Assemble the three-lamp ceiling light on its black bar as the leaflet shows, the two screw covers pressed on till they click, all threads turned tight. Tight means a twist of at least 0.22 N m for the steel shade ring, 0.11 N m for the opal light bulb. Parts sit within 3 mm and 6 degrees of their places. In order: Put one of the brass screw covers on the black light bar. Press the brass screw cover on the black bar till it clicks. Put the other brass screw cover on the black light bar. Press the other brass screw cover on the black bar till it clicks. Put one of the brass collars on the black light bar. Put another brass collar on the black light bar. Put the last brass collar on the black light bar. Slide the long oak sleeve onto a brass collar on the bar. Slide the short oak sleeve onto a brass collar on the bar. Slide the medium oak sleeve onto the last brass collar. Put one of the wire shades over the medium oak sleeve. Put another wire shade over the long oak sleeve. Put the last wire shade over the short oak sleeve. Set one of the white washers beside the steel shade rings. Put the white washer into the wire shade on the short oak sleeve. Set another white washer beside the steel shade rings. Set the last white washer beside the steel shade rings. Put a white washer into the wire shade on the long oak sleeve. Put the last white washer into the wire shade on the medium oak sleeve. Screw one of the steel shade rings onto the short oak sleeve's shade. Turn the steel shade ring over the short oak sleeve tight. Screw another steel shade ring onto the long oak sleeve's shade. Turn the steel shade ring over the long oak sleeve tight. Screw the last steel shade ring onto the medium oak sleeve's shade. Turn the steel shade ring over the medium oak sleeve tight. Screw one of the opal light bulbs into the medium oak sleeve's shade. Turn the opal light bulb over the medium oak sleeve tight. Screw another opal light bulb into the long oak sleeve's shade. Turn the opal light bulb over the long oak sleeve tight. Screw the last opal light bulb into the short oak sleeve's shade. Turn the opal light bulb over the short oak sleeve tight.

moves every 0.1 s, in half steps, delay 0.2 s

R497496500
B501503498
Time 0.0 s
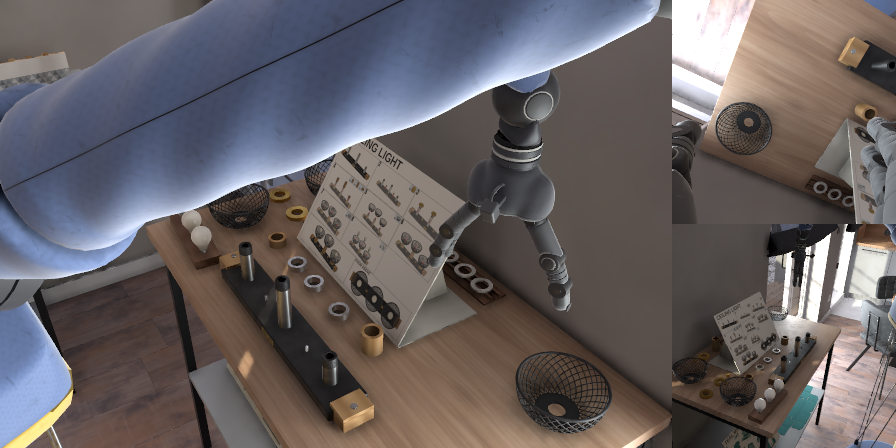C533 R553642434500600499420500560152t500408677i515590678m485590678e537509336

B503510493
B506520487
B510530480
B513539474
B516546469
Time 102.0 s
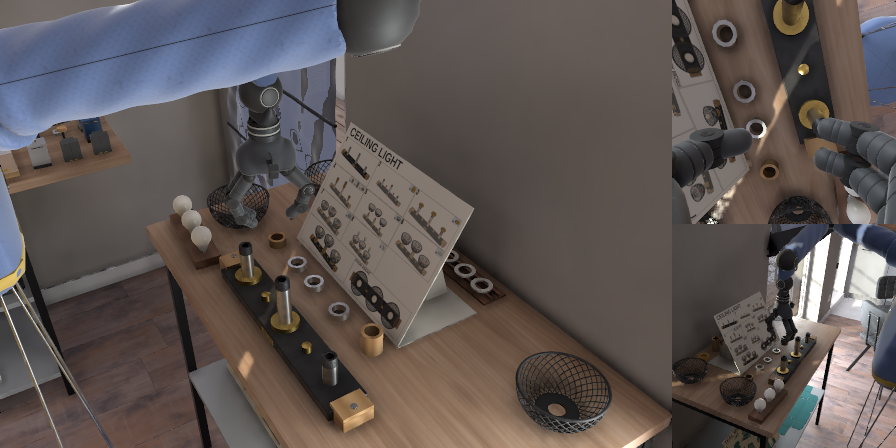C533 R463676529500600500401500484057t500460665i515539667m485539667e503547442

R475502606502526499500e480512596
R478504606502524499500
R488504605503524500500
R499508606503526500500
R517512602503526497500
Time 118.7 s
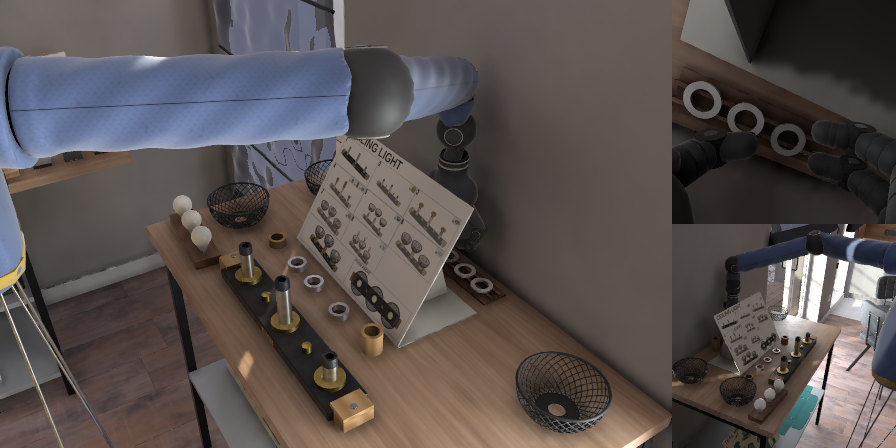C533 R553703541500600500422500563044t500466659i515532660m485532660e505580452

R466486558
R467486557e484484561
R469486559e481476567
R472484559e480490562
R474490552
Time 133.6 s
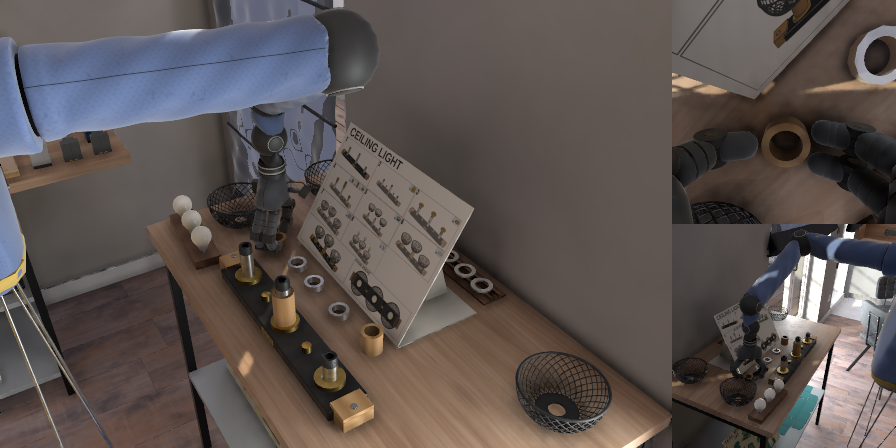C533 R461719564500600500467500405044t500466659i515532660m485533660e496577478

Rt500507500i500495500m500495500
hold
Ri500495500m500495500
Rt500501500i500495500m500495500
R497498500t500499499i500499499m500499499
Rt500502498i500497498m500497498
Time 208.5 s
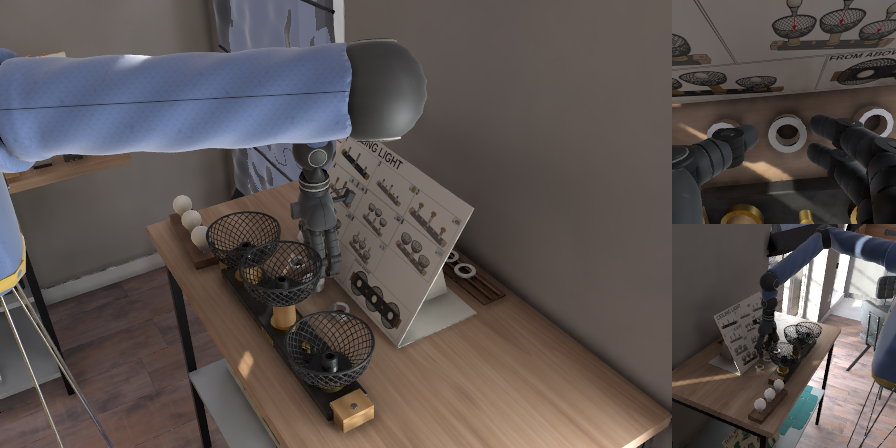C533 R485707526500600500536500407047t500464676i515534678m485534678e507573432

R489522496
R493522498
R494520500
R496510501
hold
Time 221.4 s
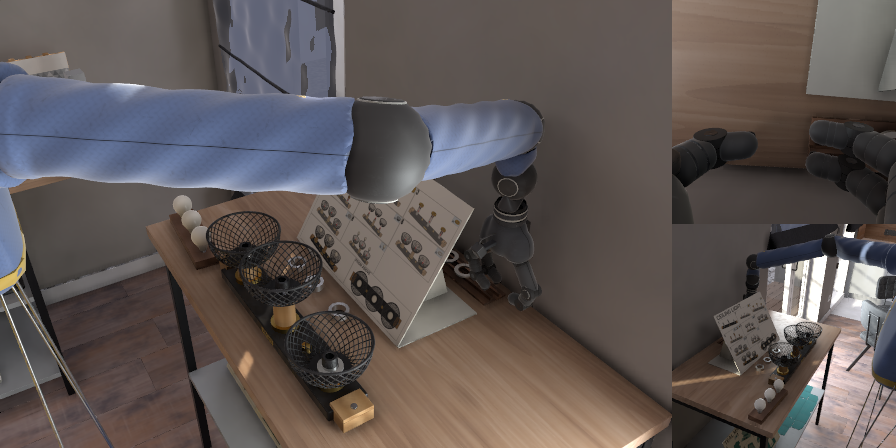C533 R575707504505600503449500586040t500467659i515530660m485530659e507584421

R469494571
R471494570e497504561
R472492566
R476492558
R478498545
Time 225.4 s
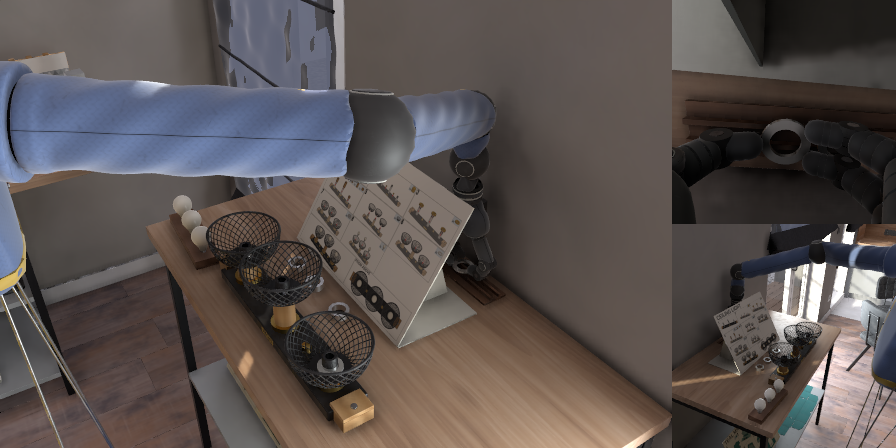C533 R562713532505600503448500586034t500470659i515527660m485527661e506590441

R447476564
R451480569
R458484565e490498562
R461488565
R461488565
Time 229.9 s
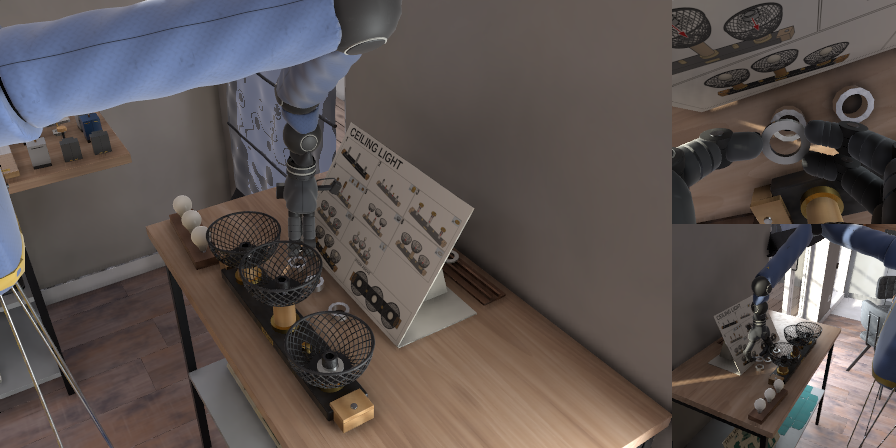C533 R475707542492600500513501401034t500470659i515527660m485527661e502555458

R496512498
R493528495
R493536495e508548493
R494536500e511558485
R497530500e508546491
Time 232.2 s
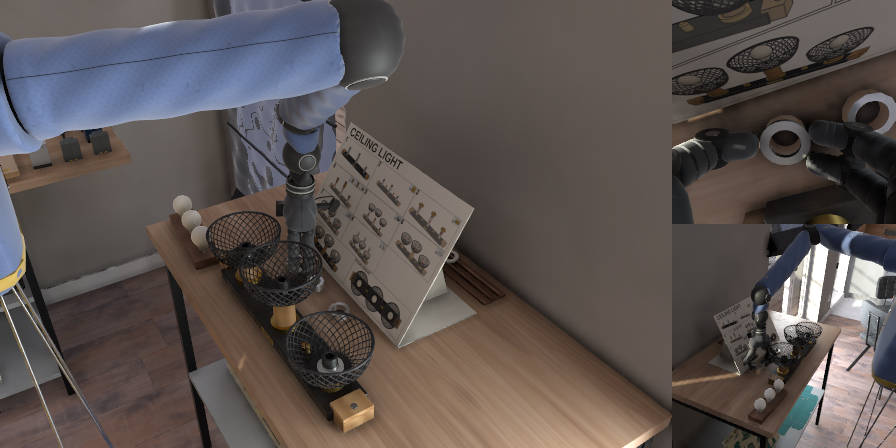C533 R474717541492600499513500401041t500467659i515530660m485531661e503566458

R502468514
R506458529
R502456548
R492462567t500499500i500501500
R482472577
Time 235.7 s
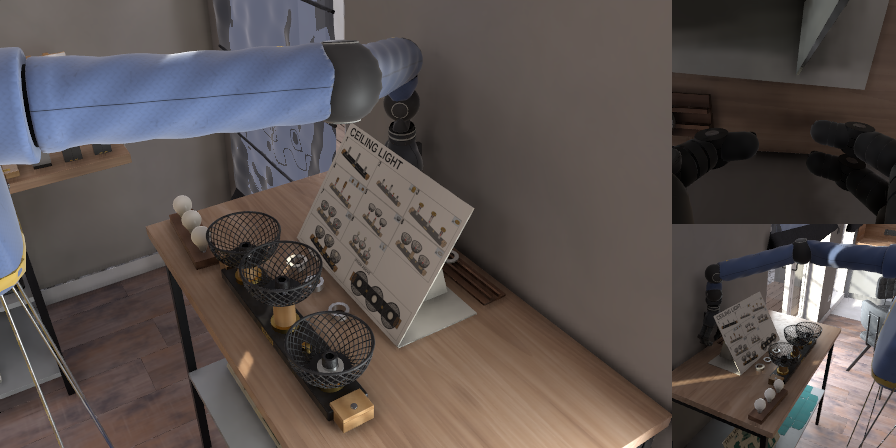C533 R537706572506600503448500586042t500467659i515532660m485531661e499587471

R529508435e513504454
R534504436e512502455
R540502436e511506461
R545496442e508502467
R546494447e506502474
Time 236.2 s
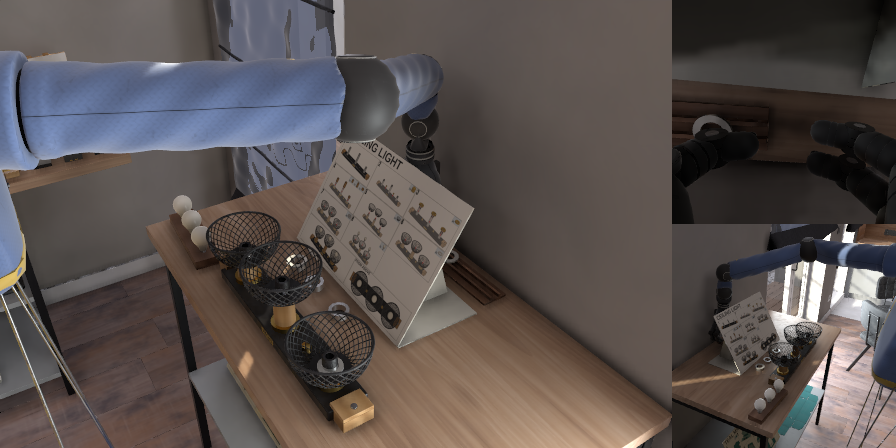C533 R547708554505600503448500586042t500467659i515532660m485531661e503586456

R541490456e504498483
R534492466
R520492483
hold
hold
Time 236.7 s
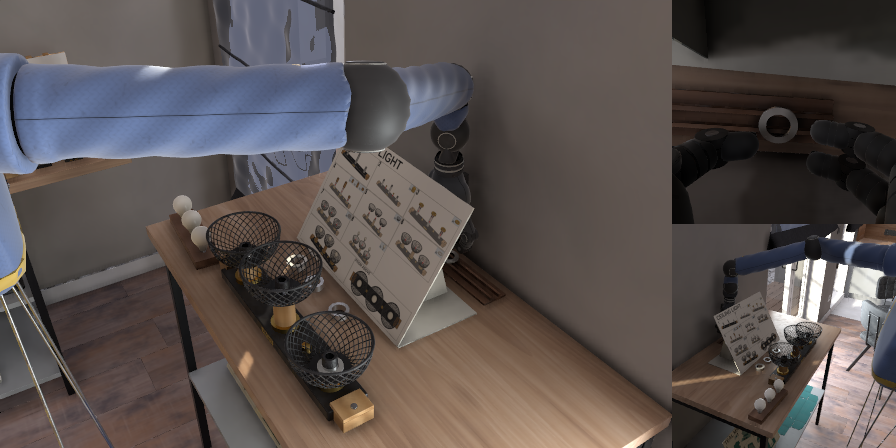C533 R557707543505600503448500586042t500467659i515532660m485531661e505585450

hold
hold
hold
R496496498
hold
hold
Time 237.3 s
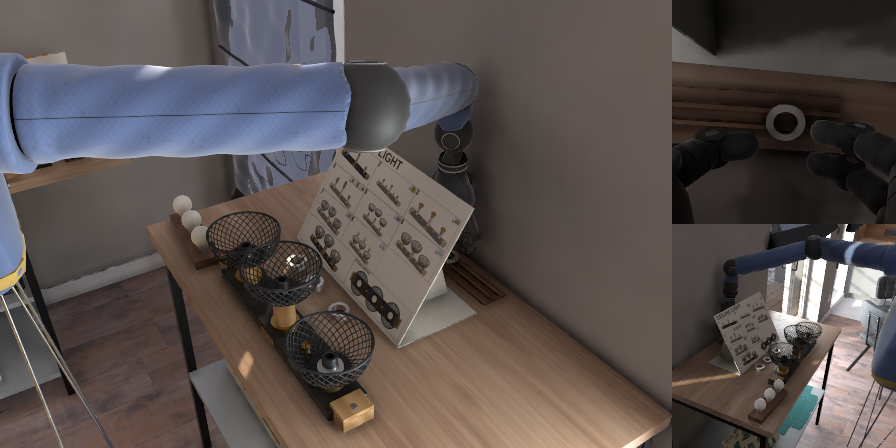C533 R558707543505600503448500586042t500467659i515532660m485531661e505585450

hold
R497514500
R497530500
R497538500
R497536500
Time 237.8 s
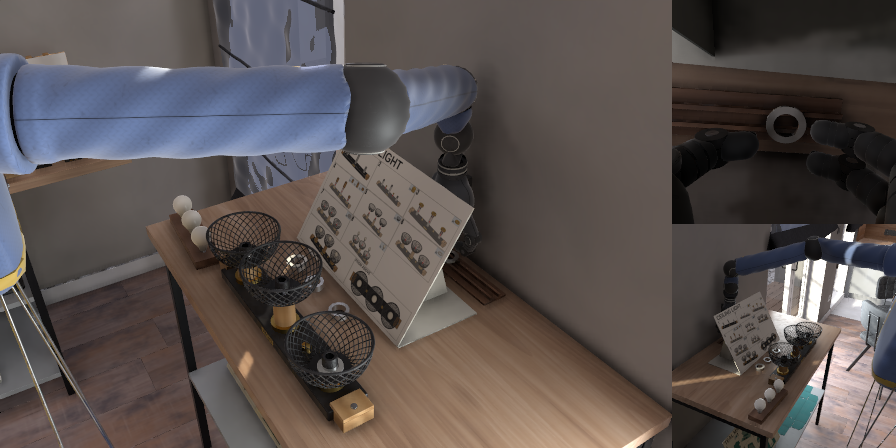C533 R557710543505600503448500586042t500467659i515532660m485531661e504587450

R496528501
R497518500
R497508500
hold
hold
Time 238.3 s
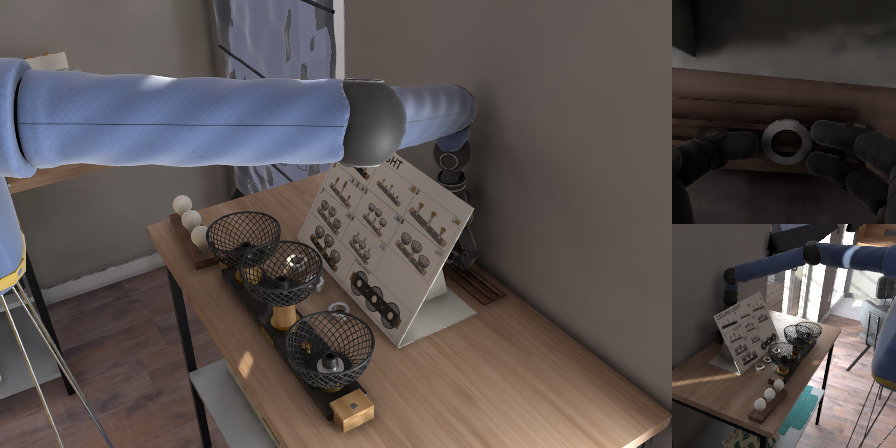C533 R557717543505600503448500586042t500467659i515532660m485531661e504591452

Rt500505500i500496501m500495500
Rt500506500
R497498500i500496501m500494500
Rt500503500i500496501m500494500
Rt500498499i500495500m500499499
R497498497t500498499i500495500
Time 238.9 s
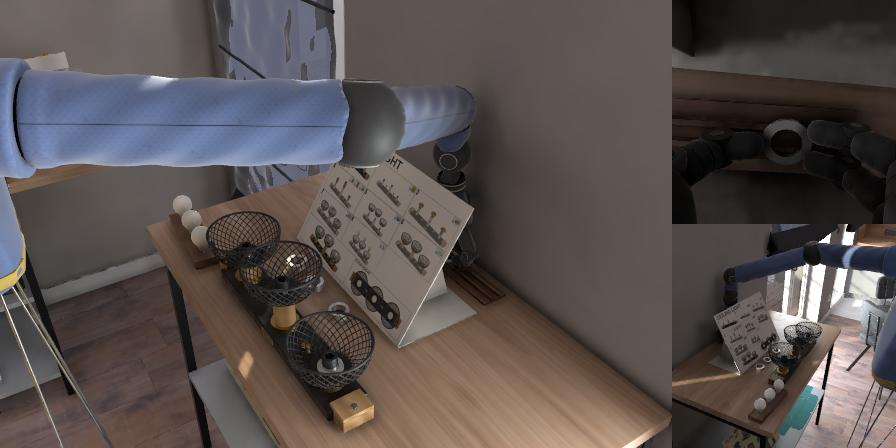C533 R557717543505600503448500586034t500471659i515528660m485528661e504592452

R497498497t500501499i500499500m500498499
Rt500504499m500497499
Rt500507498i500499499m500495498
Rt500506498
Rt500506498i500497499m500494498
hold
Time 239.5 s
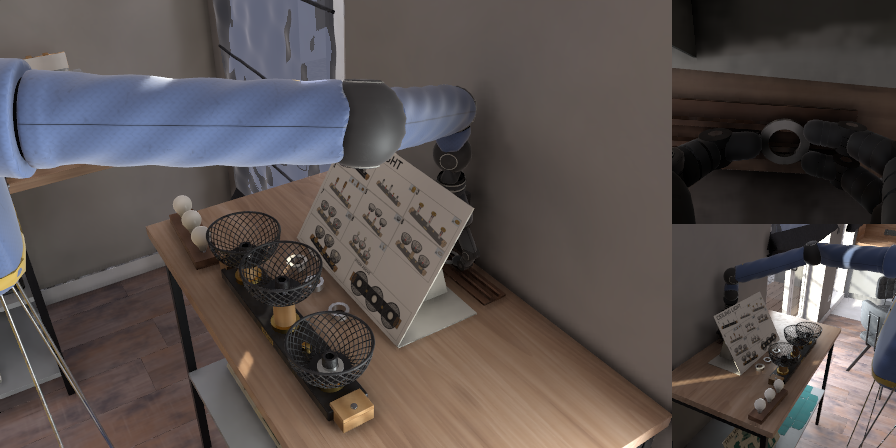C533 R558717543505600503448500586034t500470659i515526660m485527660e504591451

hold
R497480500
R495464497
R495452488
R498452476
R509456461
R518464450
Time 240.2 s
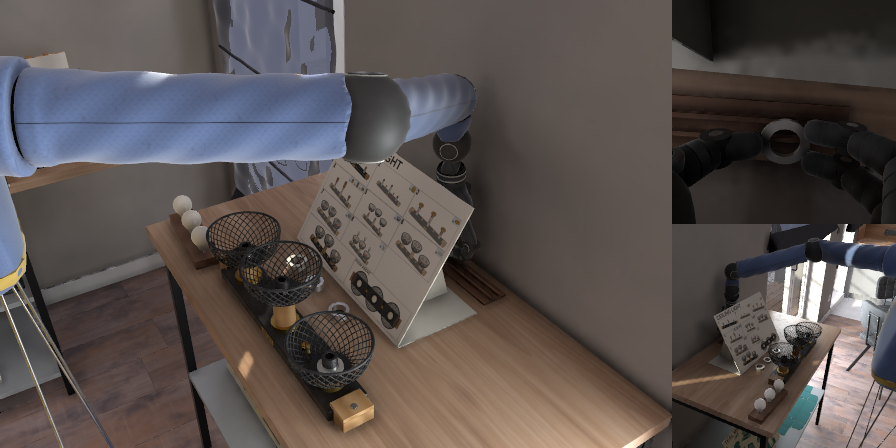C533 R557709540506600503448500586034t500470659i515526660m485527660e505586446

R525474444
R528484444
R533490443e503492473
R534494444
R534496442
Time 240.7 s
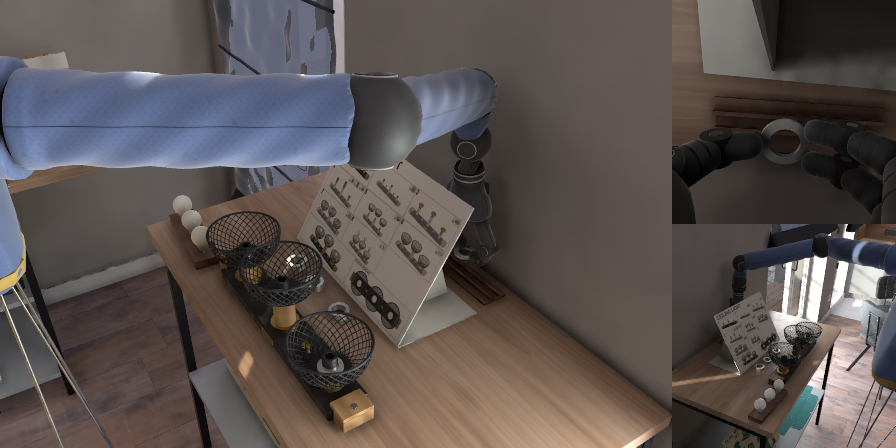C533 R565703525505600503448500586034t500470659i515526660m485527660e507582434

R531500438
R532500436
R528498434
R518496426
R509494421500498500500
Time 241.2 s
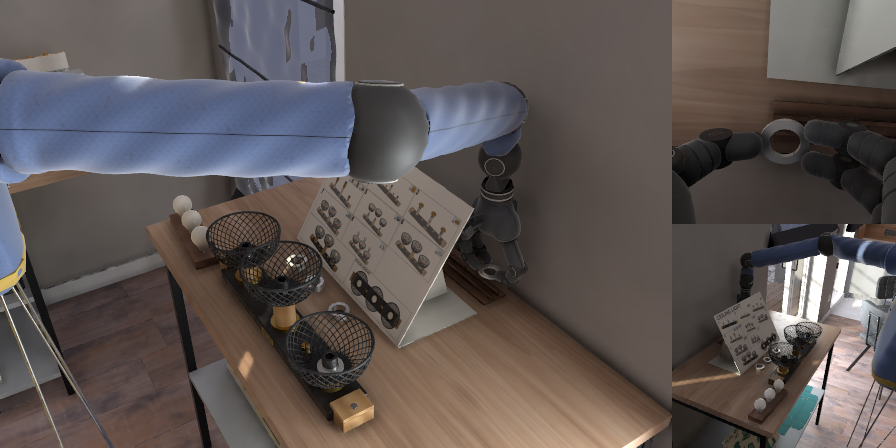C533 R575704506505600503448500586034t500470659i515526660m485527660e507582423

R495492415500478500500e496488432
R480488409500456500500e492478417
R465486414500446500500e491476416
R453486421500442500500
R447486429498442501500
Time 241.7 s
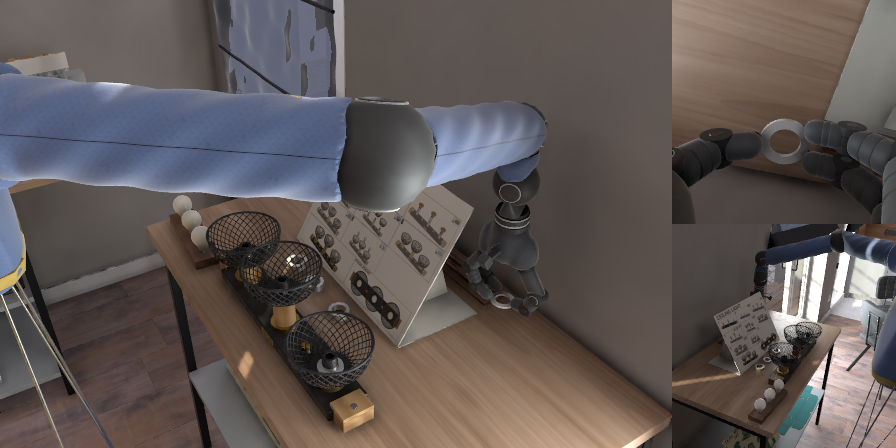C533 R572702484504600505427500568034t500470659i515526660m485527660e505576400

R446484431498444501500
R435482434498442501500
R425480438498438501500
R413478454498434501500e477478433
R405472476498434501500e481476453
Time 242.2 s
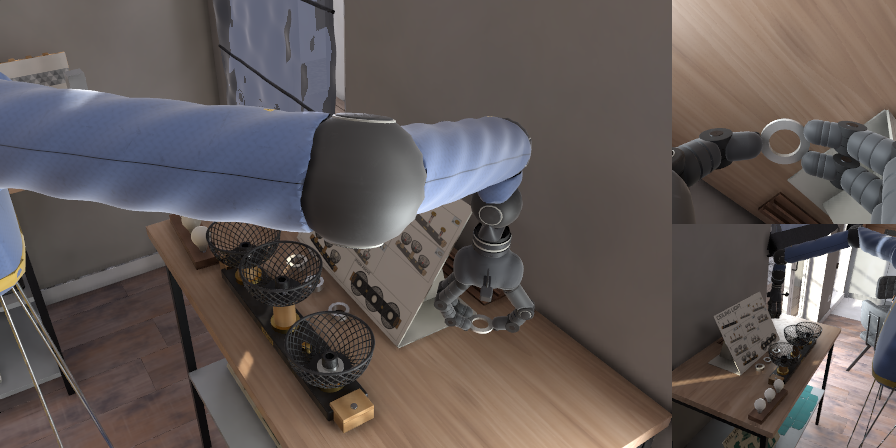C533 R555698465502600506401501517034t500470659i515526660m485527660e499571376

R400472504498434501500e488476474
R403474528498434501500
R410474546497436503500
R418478558497438503500
R425488563500440503500
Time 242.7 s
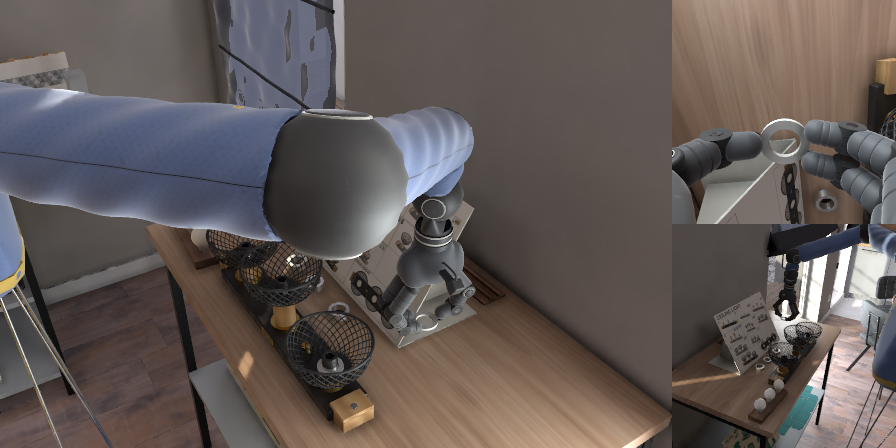C533 R530692467499600505410501456034t500470659i515526660m485527660e496564369

R430494566500440503500e520488557
R435502575498438501500e525488571
R438510585498436501500e526496586
R445520590498434501500e526502594
R451526593500434500500e522504599
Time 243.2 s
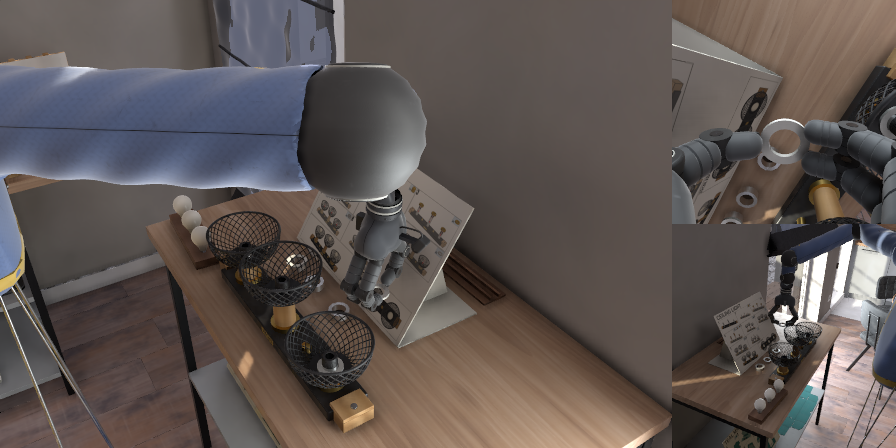C533 R511692486495600502451500413034t500470659i515526660m485527660e502561388

R455528592500436500500e519508605
R457530588500440500500e515512603
R454530585503462500500e509516596
R452530576503488500500
R444524567502498499500
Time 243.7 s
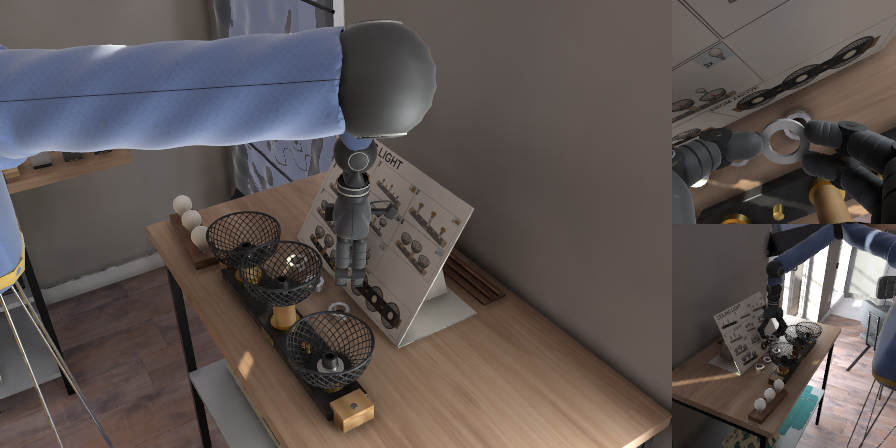C533 R498702513494600499505499400034t500470659i515526660m485527660e507562417

R441520557
R442516540
R453508525
R472502511
hold
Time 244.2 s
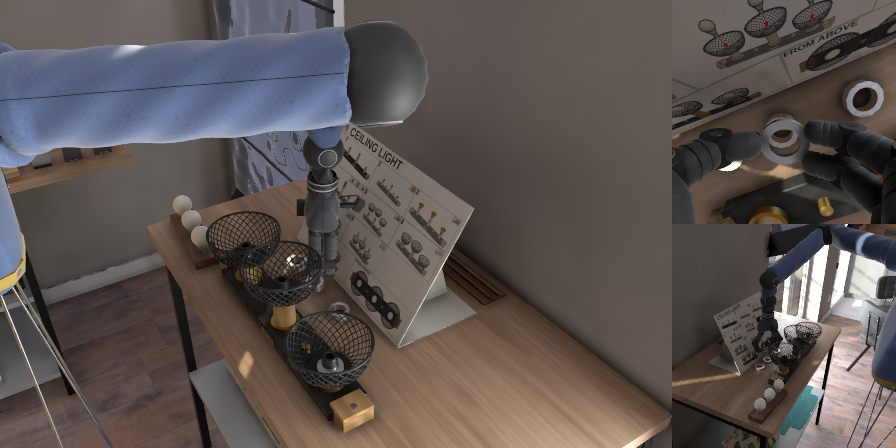C533 R485706525495600499505499400034t500470659i515526660m485527660e507568432

hold
hold
R496512498
R495528497
R495536497
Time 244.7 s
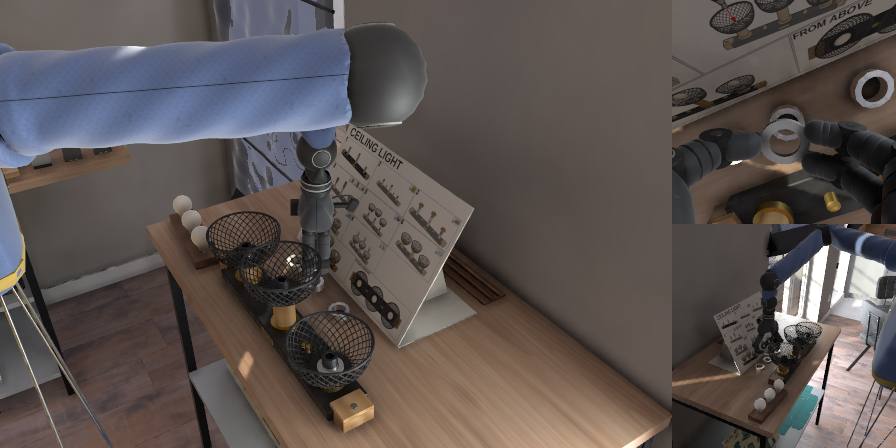C533 R484709525495600500505500400034t500470659i515526660m485527660e507569433

R496534498
R496528498m500493497e500518506
R497518500
R498508501
hold
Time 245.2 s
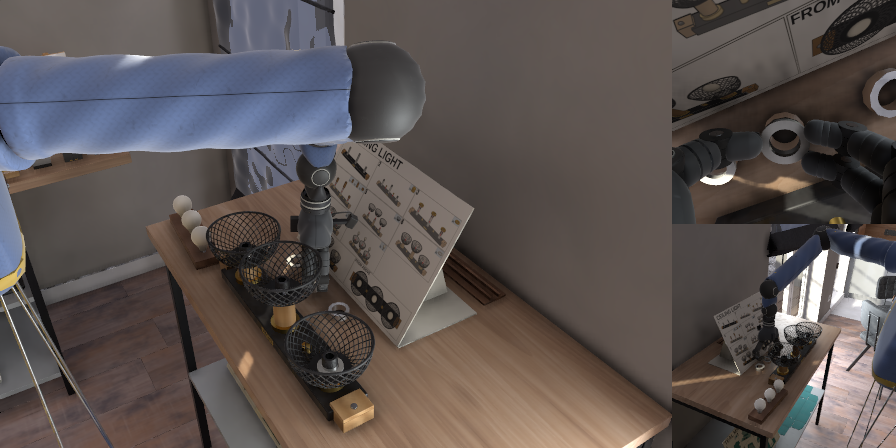C533 R484717524495600499505500400034t500470659i515526660m485527660e507574434

hold
Rt500504499i500498500m500495498
Rt500501500i500499500m500498500
Rt500499500i500501500m500501500
Rt500498500i500503500m500502500
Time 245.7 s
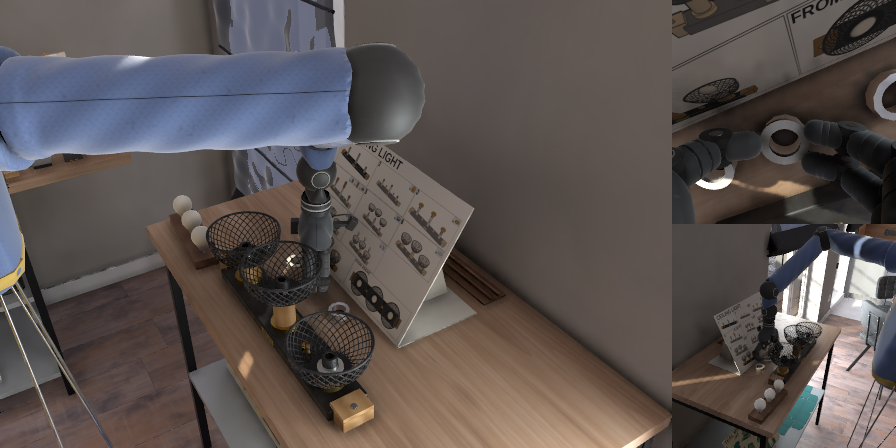C533 R484717524495600500505500400034t500470659i515526660m485527660e507575434

Rt500496500i500504500m500504500
Rt500497500i500504500m500504500
Rt500499500i500503500
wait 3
R497494500
R497484500500498500500
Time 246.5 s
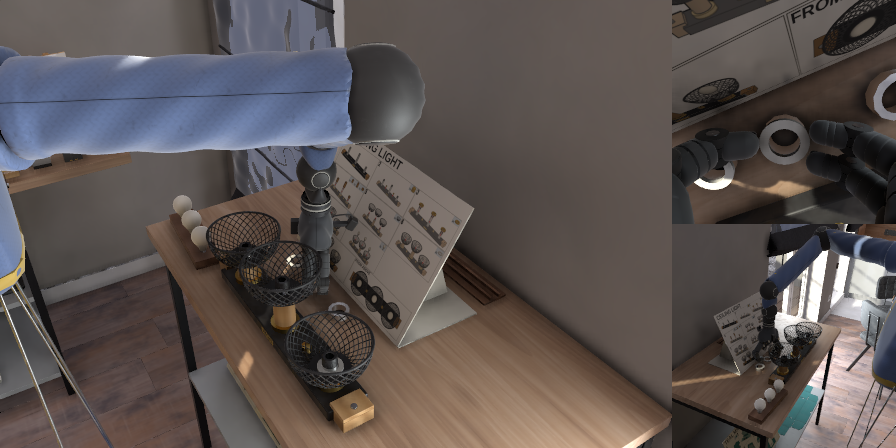C533 R484717524495600500505500400041t500467659i515531660m485531661e507575434

R497474503500496497500
R495464504500492494500
R493458504500488494500
R493462501500488494500
R494470500499490496500
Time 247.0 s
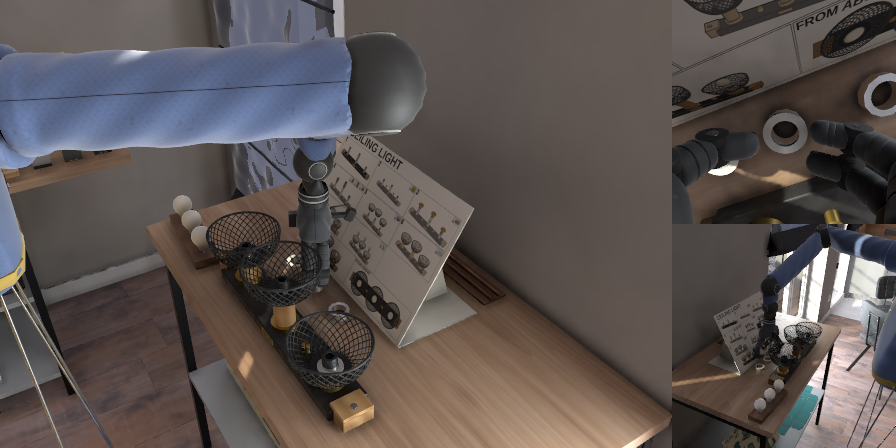C533 R484710525498600500511500401041t500467659i515531660m485531661e507570434

R496482501
R497494503500498500500
hold
hold
hold
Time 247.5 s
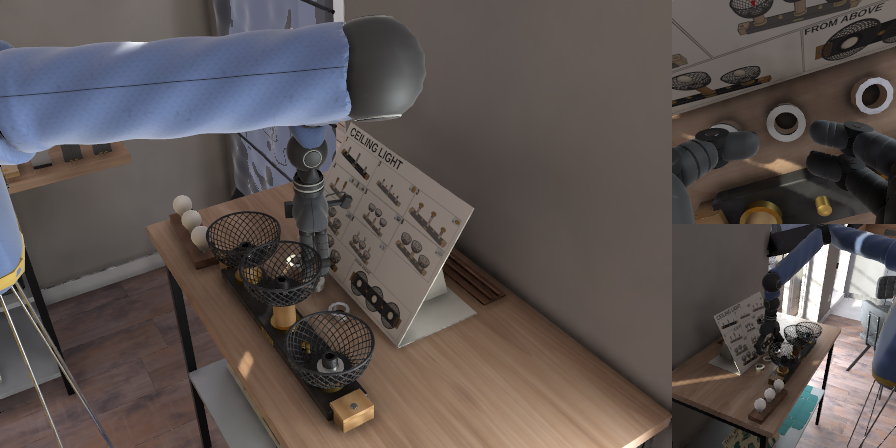C533 R483707525500600500516500401041t500467659i515531660m485531661e507567434

Rt500494506i500507506m500507506
Rt500477516i500526516m500525516
Rt500457519i500546519m500546519
Rt500450511i500551511m500551511
R497496500t500468504
Rt500480498m500517498
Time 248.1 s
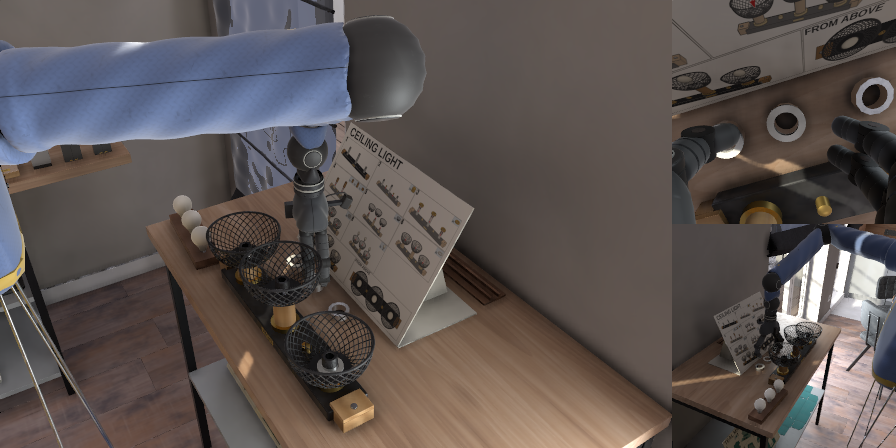C533 R483707525499600500516500401123t500428679i515573680m485574680e507567434

Rt500492498i500505499
Ri500502500
Rt500503499i500496500m500496500
Rt500512500i500488500m500488500
Rt500512500
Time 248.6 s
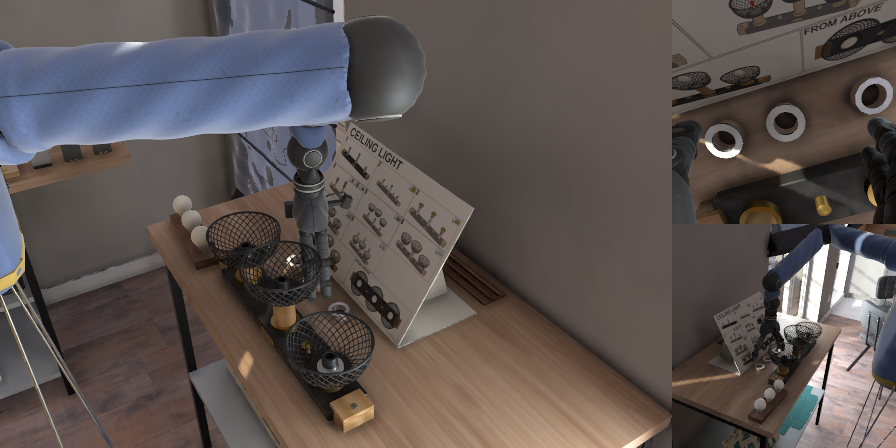C533 R483706524499600500516500401152t500409677i515590678m485590678e507567434

Rt500511500i500489500m500489500
Rt500507500i500489500m500489500
Rt500506500i500489500m500489500
Rt500505500i500489500m500489500
Rt500506500i500489500m500489500
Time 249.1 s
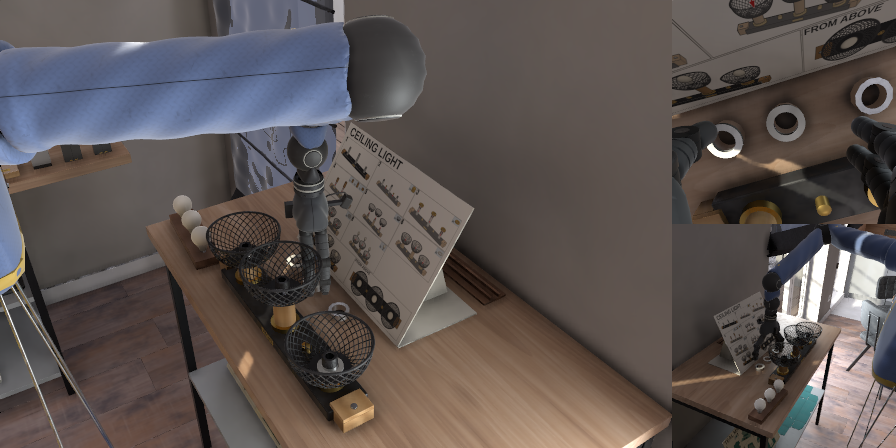C533 R483706524499600500516500401120t500426677i515569678m485569678e507567434

Rt500507500i500489500m500489500
Rt500508500i500489500m500489500
Rt500508500i500489500m500489500
Rt500509500i500488500m500489500
Rt500509500i500488500m500488500
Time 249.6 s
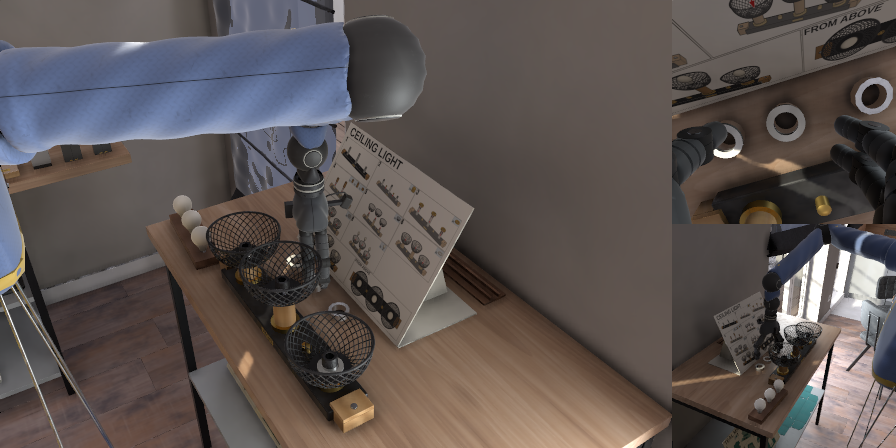C533 R483706524499600500516500401094t500437677i515553678m485554678e507567434

Rt500509500i500488500m500488500
Rt500509500i500488500m500488500
Rt500509500i500495500m500489500
Rt500511500i500494500m500495500
Rt500512500i500496500m500496500
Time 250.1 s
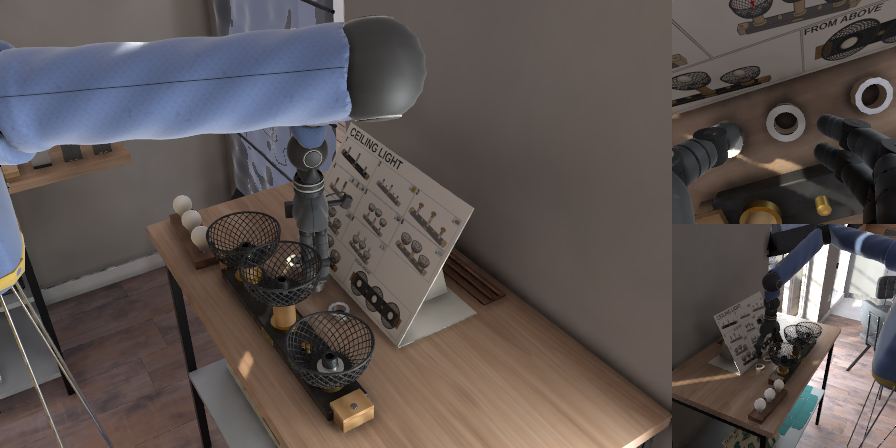C533 R483706524499600500516500401067t500449677i515538678m485538678e507567434

Rt500512500
Rt500502499i500497499m500496499
Rt500504499i500495499m500495499
Ri500499499m500499499
Rt500507499i500497500m500498500
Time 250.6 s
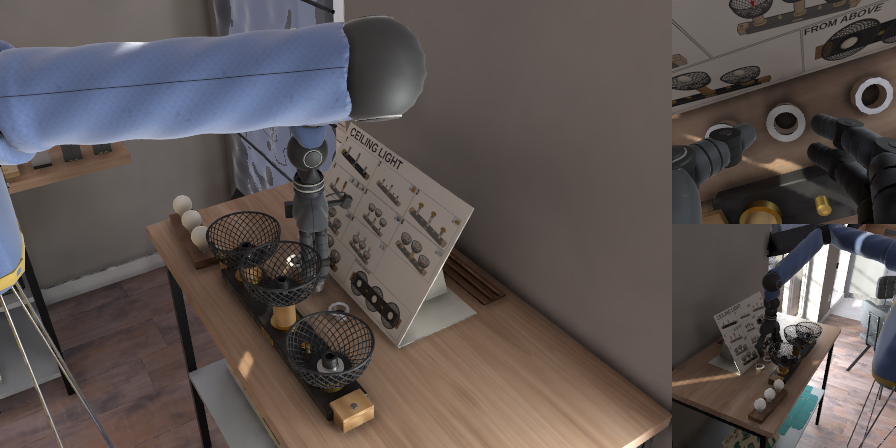C533 R483706524499600500516500401051t500460677i515533678m485533678e507567434

Rt500508498i500496499m500497499
Rt500501500i500502500m500502500
Ri500503501
Ri500504501m500503501
Rt500499501
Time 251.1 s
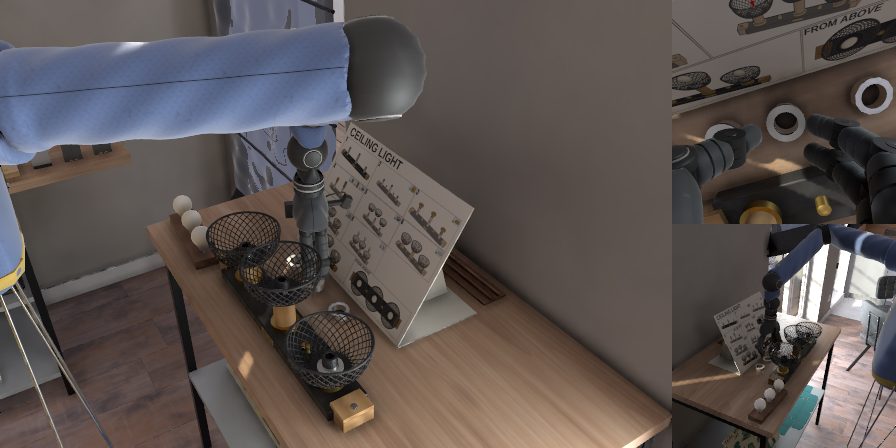C533 R483706524499600500516500401044t500466676i515532677m485532677e507567434

hold
R496500501
R497516503
R498534501
R498536501e501522507
R498526501
R497512500
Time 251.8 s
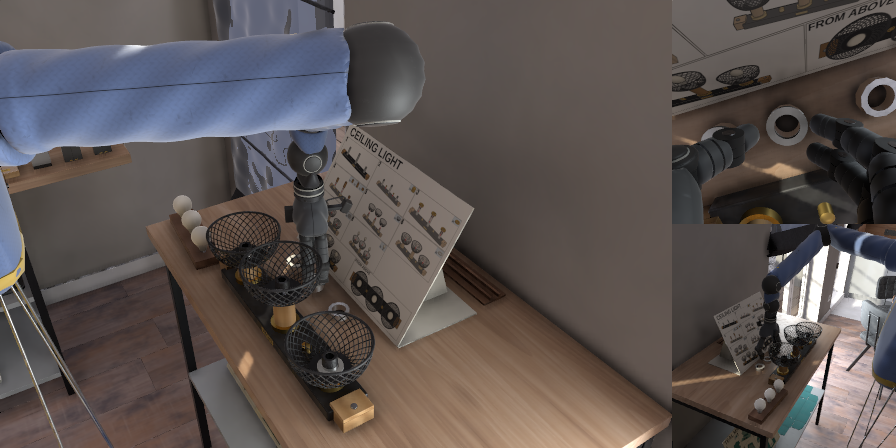C533 R483712525499600500516500401047t500465677i515534678m485534678e507570436

hold
hold
Rt500504500i500496500m500496500
Rt500505500i500495500m500495500
Rt500505500i500495500m500495500
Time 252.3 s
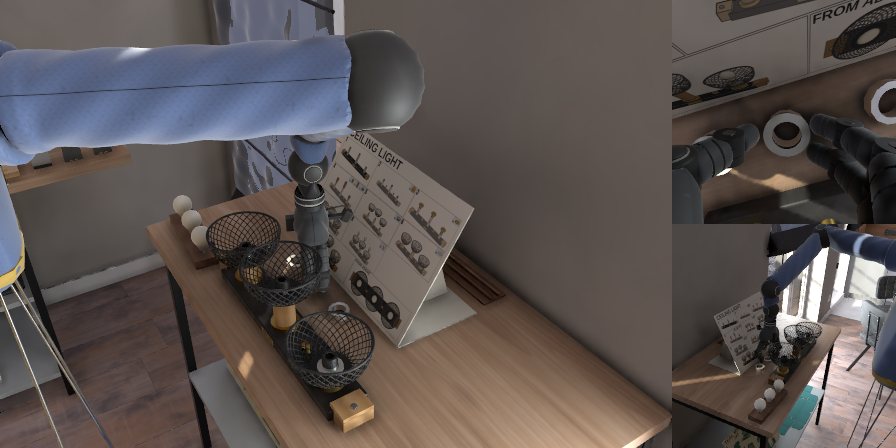C533 R483714525499600500516500401047t500465677i515534678m485534678e507571436

Rt500505500i500495500m500495500
Rt500501500i500499500m500495500
Rt500501500m500499500
Rt500504499i500497499m500498499
Rt500507498i500495499m500497499
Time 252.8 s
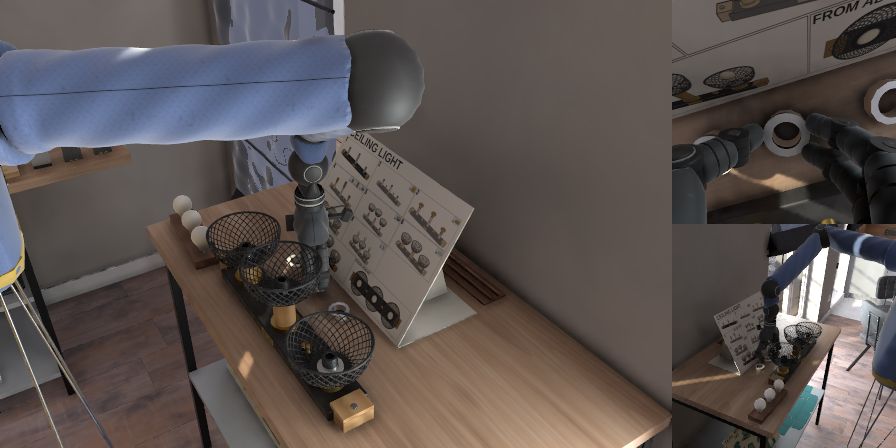C533 R483714525499600500516500401038t500469677i515530678m485528678e507571436

Rt500505498i500496499m500498499
Rt500505498i500496499m500497499
hold
hold
R498480504t500504499
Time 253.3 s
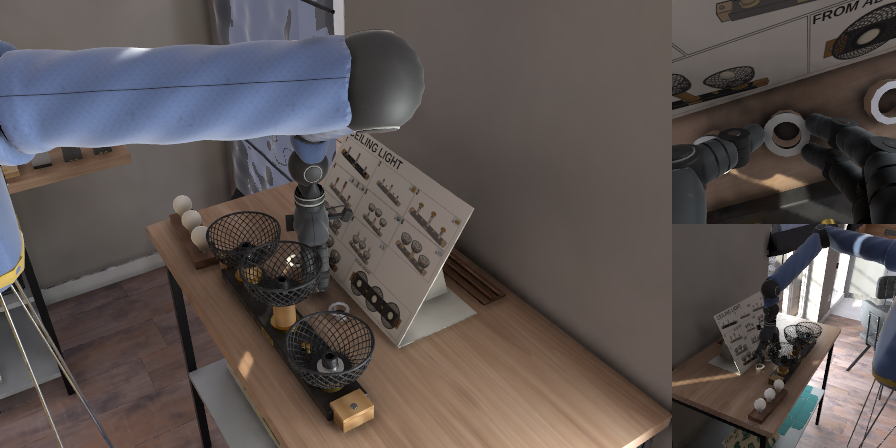C533 R483714525499600500516500401036t500470676i515529678m485528678e507571436

R500458506
R502436511
R505420515
R505406515e495442497
R504400507499504498500t500505499
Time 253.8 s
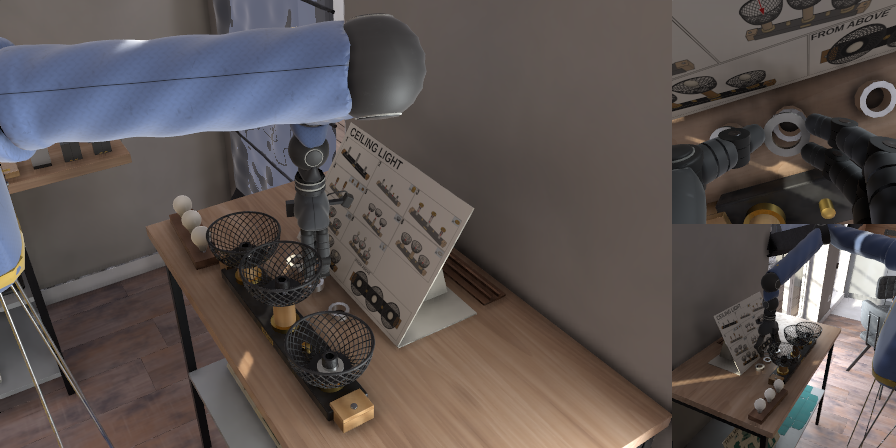C533 R484699527500600500515500401036t500470676i515529678m485528678e507564435

R499396493499522498500i500495499m500496499
R494400478498544501500
R483414456498558501500e496460440
R474428436498564501500e496470425
R465450419498566501500e495486417
